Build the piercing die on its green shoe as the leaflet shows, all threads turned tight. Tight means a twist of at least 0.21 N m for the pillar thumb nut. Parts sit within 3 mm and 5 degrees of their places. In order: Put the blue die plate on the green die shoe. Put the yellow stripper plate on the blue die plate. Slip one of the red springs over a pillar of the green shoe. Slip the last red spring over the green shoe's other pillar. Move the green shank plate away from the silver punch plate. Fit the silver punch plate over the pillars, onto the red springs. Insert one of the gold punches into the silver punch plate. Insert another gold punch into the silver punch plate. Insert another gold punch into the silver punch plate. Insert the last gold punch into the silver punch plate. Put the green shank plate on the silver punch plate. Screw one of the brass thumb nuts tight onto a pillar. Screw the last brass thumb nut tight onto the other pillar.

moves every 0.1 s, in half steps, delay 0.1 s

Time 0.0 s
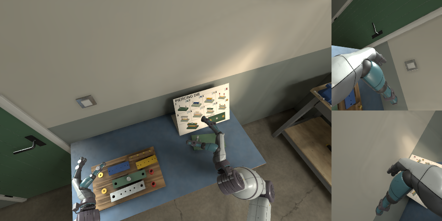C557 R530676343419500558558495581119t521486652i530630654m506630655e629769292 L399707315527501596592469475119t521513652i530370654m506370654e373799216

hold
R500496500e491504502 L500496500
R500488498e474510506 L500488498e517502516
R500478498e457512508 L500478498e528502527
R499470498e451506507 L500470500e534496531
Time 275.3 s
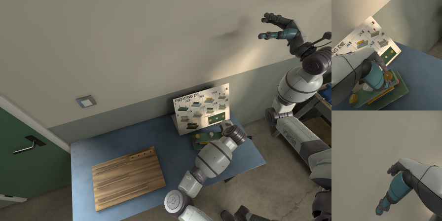C557 R602601429409500541541495591119t521486652i530630654m506630654e660717387 L587755376500600500503500400018t520468653i523415655m509446592e507728271

hold
hold
hold
hold
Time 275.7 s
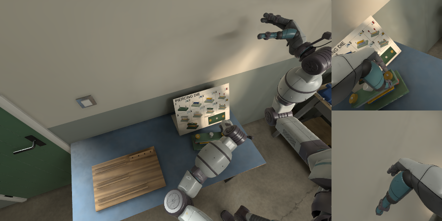C557 R602601429409500541541495591119t521486652i530630654m506630655e660717387 L587755376500600500503500400018t521469653i523415655m509446592e507728271

hold
L500502502
hold
hold
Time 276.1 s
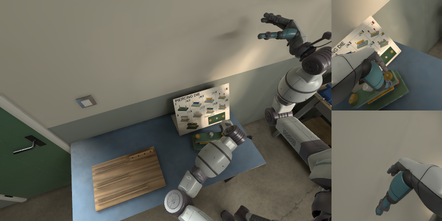C557 R602601429409500541541495591119t521486652i530630654m506630655e660717387 L587755376500600500503500400018t521469653i523415655m509446592e507728271

L502500500
hold
L500500500
L498502501
Lt500496500i500502500
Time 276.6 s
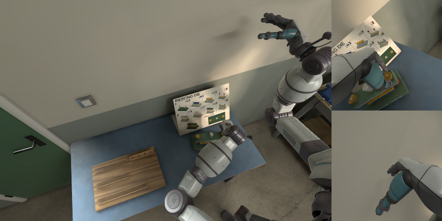C557 R602601429409500541541495591119t521486652i530630654m506630655e660717387 L587756377500600500503500400018t521469653i523415655m509446592e507728272

L498502501t500494500i500505500
hold
Lt501499499i501505500
Lt501490497i501507498
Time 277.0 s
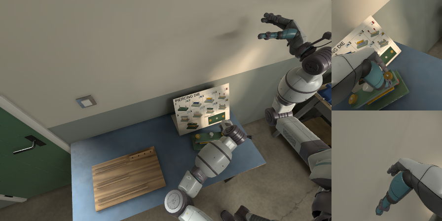C557 R602601429409500541541495591119t521486652i530630654m506630655e660717387 L587756377500600500503500400015t521467653i523419655m509446592e507728271

Lt502479494i503517495m500500496
Lt503469490i504526490
Lt503468490i504527491m500500496
Li504527490m500500496
Li505527490m500500496
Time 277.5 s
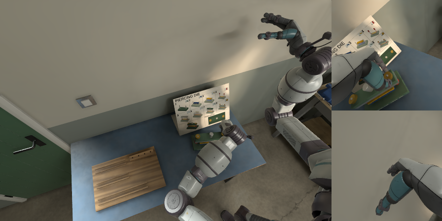C557 R602601429409500541541495591119t521486652i530630654m506630655e660717387 L587756377500600500503500400013t521466653i523419655m509446588e507728271

Lt503470490m500500496
Li504526491m500500496
Lt503471491i504525491m500500496
L500500500500504500500
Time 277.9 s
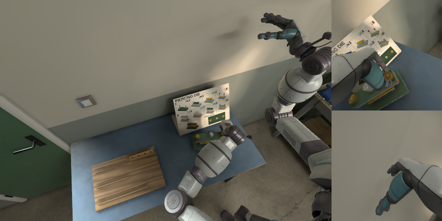C557 R602601429409500541541495591119t521486652i530630654m506630655e660717387 L587756377500600500503500400013t521466653i523419655m509445582e507728271

L500500502500514500500t503472491m500499497
L501500502500524500500e482482496
L501500502500528500500i503524492m500499498
L501502502500530500500
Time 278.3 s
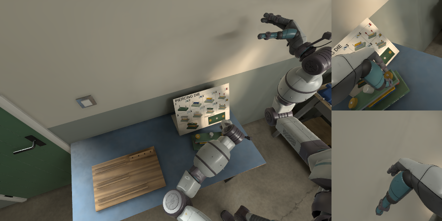C557 R601601429409500541541495591119t521486652i530630654m506630654e660717387 L586756377500600499490499400015t526467654i523419655m509444579e505725271

L501502502500532498500
L500500500500494500500
hold
hold
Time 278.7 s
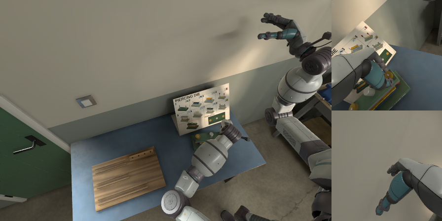C557 R602601429409500541541495591119t521486652i530630654m506630655e660717387 L587756377500600499489499401015t525466654i523419655m509444579e505725271

L500500502
hold
Lt499473492i504524492
Lt498482495i502516495m500501503
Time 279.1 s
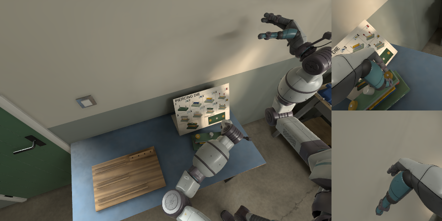C557 R602601429409500541541495591119t521486652i530630654m506630655e660717387 L587756377500600499489499401015t525466654i523419655m509444579e505726271

Lt497496498i500502498m500502509
Lt496505500i499494500m499500510
Lt496506499i499493500m499500510
Lt497506500i499492501
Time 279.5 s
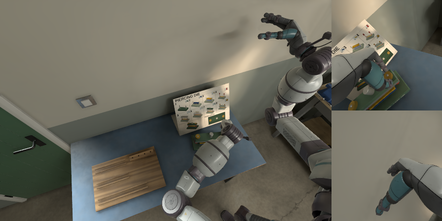C557 R602601429409500541541495591119t521486652i530630654m506630655e660717387 L586756377499600499489499401020t522470653i522414655m508445589e505725271

Lt499503500i500497500m500500504
hold
Li500501500
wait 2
L500498500
L498496500500502498500t500497500i500503500
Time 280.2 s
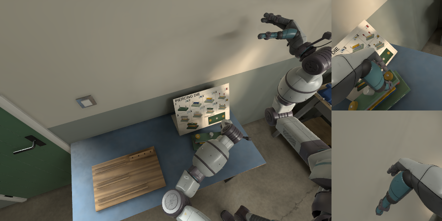C557 R602601429409500541541495591119t521486652i530630654m506630655e660717387 L586756377499600499488499401024t521473653i522411655m508446593e504725271

Lt500494500i500506500
Lt500491500
Lt500495500i500506500
Lt500496500i501506500
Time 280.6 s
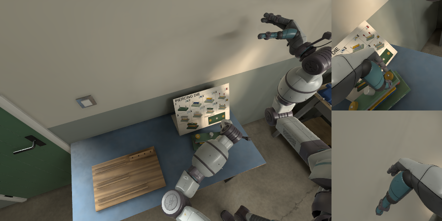C557 R602601429409500541541495591119t521486652i530630654m506630655e660717387 L586755377500600499487499401015t521466653i523416655m508446593e504725270

Lt501498499i501504499
Lt501489497i502511497m500500497
Lt502481494i503517494m500501496
Lt502479494i503519494
L502498499i503520494m500500496
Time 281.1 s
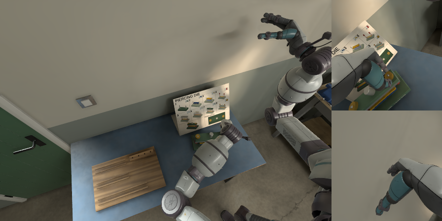C557 R602601429409500541541495591119t521486652i530630654m506630655e660717387 L586755377500600499487499401012t521465653i523419655m508446590e504725270

Lt502477493i503523492m500500496
Lt503475492i504525491m500500496
Lt504472491i505527490m500500496
L500498500500502500500m500500496
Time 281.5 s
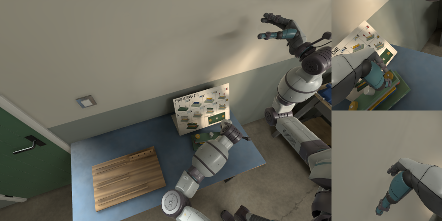C557 R602601429409500541541495591119t521486652i530630654m506630655e660717387 L586755377500600500487500401011t521464653i523420654m509446585e504725270

L500498500500512500500m500500496
L502498500500522500500m500500496
L502498500500528500500
L504498501500528500500m500499498
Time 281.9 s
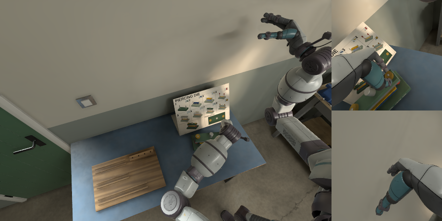C557 R601601429409500541541495591119t521486652i530630654m506630655e660717387 L586755377500600500478500403010t523464653i525420654m509446580e502724270

L504498501500528500500
L504498501500530498500
L504498501500530498500
L502498500499530498500e489478504
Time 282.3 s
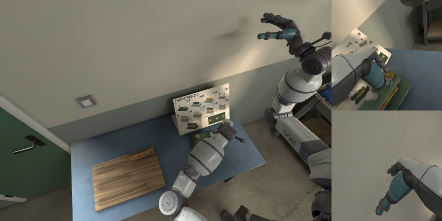C557 R602601429409500541541495591119t521486652i530630654m506630654e660717387 L586755377500600500459500409011t525464653i524420654m509445579e500721269

L504498501498530500500t499473491m500499500
L504498501500530500500
L504498499500530500500
L504498499500528498500
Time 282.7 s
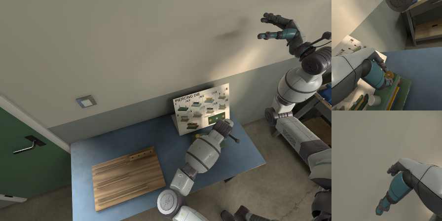C557 R601601429409500541541495591119t521486652i530630654m506630655e660717387 L586755377499600500442499419011t526464653i524420654m509444579e499717271

L504498499499522498500t497474491i504526491
L502498499499514498500
L502498499500512500500
L502498499500512500500
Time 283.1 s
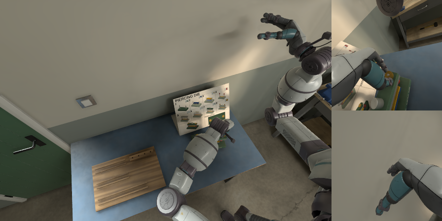C557 R601601429409500541541495591119t521486652i530630654m506630655e660717387 L586755377500600500432500427011t526464653i524420655m509444579e499716271

L502498499500512500500t495475491
L502498499500510500500
L502498499500510500500
L502498499498512500500
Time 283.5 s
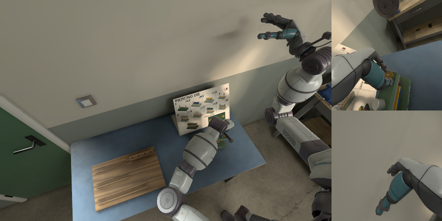C557 R602601429409500541541495591119t521486652i530630654m506630655e660717387 L586755377500600500427500432011t526464653i524420655m509444579e499716272

L502498499498512500500
L502498499500512500500
L502498499500512500500
L502498499500512500500
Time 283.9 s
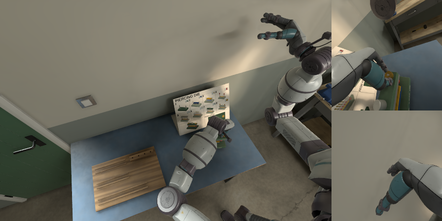C557 R601601429409500541541495591119t521486652i530630654m506630655e660717387 L587755377500600500422500437011t526464653i524420655m509444579e500716273

L502498499498518500500
L502500499498526501500t494475491
L502498499500530502500
L502498499500530500500e506488518
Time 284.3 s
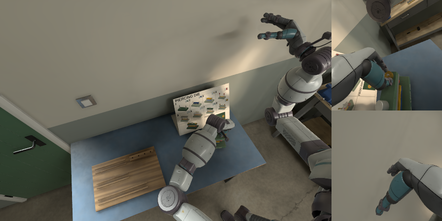C557 R602601429409500541541495591119t521486652i530630654m506630655e660717387 L587755377500600500415500447011t526464653i524420655m509444579e501715275

L500498498500524500500
L500500500500492500500e499504496
Lt493476492
hold
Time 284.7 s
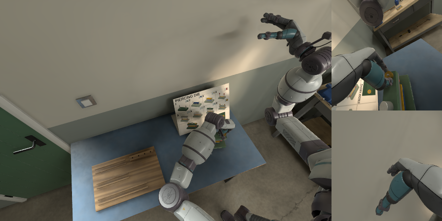C557 R602601429409500541541495591119t521486652i530630654m506630654e660717387 L587755377500600500413500451012t525464653i525420655m509444579e501715275

hold
hold
L500498500498512501500
L500498498498524501500
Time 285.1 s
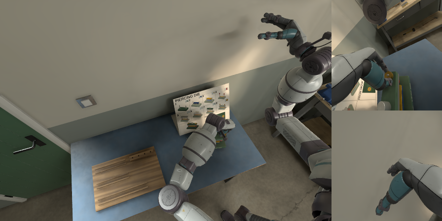C557 R602601429409500541541495591119t521486652i530630654m506630655e660717387 L587755377500600500413500450012t524464653i525420655m509444579e501715275

L500498498498530500500
L500498498500530500500t493476492i503525491
L500498498500530500500
L500498498500530502500
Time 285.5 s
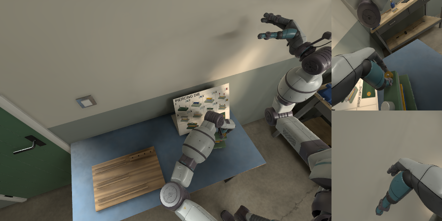C557 R602601429409500541541495591119t521486652i530630654m506630655e660717387 L587755377500600500406500467012t526464653i523420655m509444579e503714278

L500498500498520500500
hold
L500498500500504500500t491476492i505526491
hold
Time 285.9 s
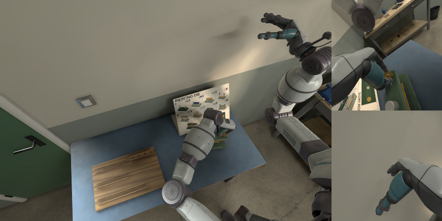C557 R602601429409500541541495591119t521486652i530630654m506630655e660717387 L587755377500600499403500477012t526464653i523419655m509444579e505714280

Lt495482495i504520494
Lt497494498i501507498
Lt500501500i499500500
Li500499500
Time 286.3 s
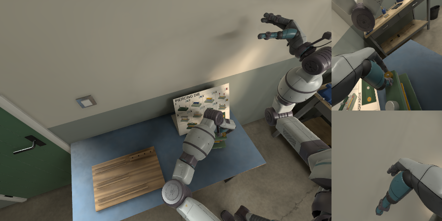C557 R602601429409500541541495591119t521486652i530630654m506630655e660717387 L587755377500600500403500477013t527465653i523419655m509444579e505714280

Lt499501500i500499500
hold
Lt499503500i499498500
Lt498507500i499494500m500501504
Lt496507500i499493500m500500507
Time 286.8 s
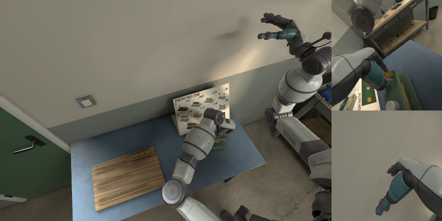C557 R602601429409500541541495591119t521486652i530630654m506630655e660717387 L587755377500600499402500478017t526467653i523416655m509444579e505713280

Lt496504500i499497500m500500507
Lm500500508
Li500501500m500500504
Lm500500503
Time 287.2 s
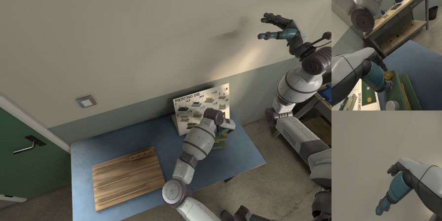C557 R602601429409500541541495591119t521486652i530630654m506630655e660717387 L587755377500600499402500478024t522473653i522411655m509445588e505713280

Lm500500503
hold
hold
L500478500500502502500m500500502
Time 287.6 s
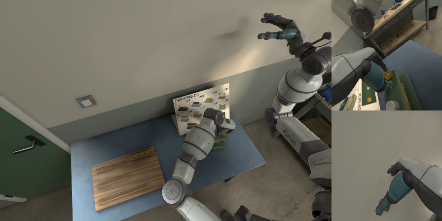C557 R602601429409500541541495591119t521486652i530630654m506630655e660717387 L587755377500600499402500478024t522473653i522411655m509445591e505713280

L500454498t499501500i500499500
L500432490502500500500t499504500i499496500e483464502
L499428477506500499500t499508500i499492500
L497432460518500500500t500510500i500490500
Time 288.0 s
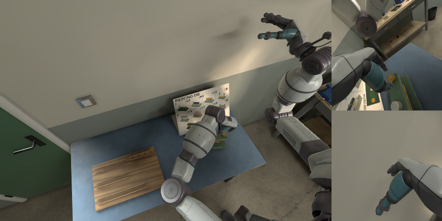C557 R602601429409500541541495591119t521486652i530630654m506630655e660717387 L587743375499600501402499479029t521476653i522408655m509445593e502708281

L497442444527500498500t500511500i500489500
L498450432533500498500
L499448428535500498500
L499448428535500498500
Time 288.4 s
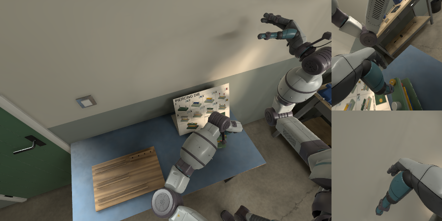C557 R601601429409500541541495591119t521486652i530630654m506630655e660717387 L587731364499597524402504479045t521486653i522397655m509445593e491708267

L498452432531502499500
L499462444525502500500
L499474461517500498500
L501488480509500498500
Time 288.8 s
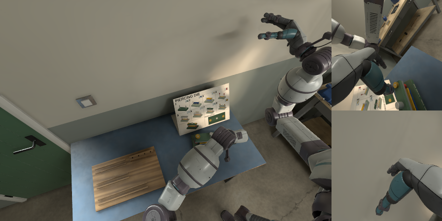C557 R602601429409500541541495591119t521486652i530630654m506630655e660717387 L586723352500591542402509480046t521487653i522397655m509445593e485710254

hold
hold
hold
hold
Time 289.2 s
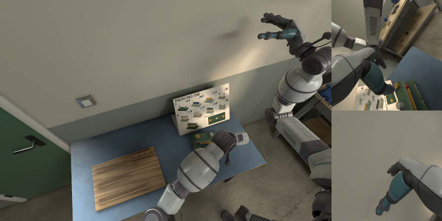C557 R602601429409500541541495591119t521486652i530630654m506630655e660717387 L586722352500590543402509481046t521487653i522397655m509445593e484710253

hold
hold
hold
hold
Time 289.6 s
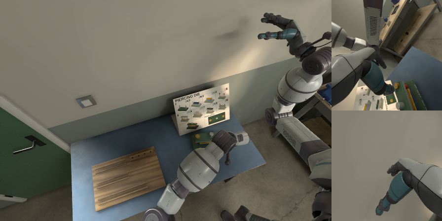C557 R602601429409500541541495591119t521486652i530630654m506630655e660717387 L586722352500590543402509481046t521487653i522397655m509445593e484710253

hold
hold
hold
hold
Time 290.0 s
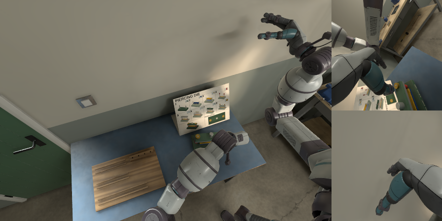C557 R602601429409500541541495591119t521486652i530630654m506630655e660717387 L586722352500590543402509481046t521487653i522397655m509445593e484710253

hold
hold
hold
hold
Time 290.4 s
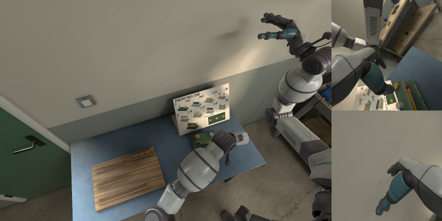C557 R602601429409500541541495591119t521486652i530630654m506630655e660717387 L586722352500590543402509481046t521487653i522397655m509445593e484710253

done
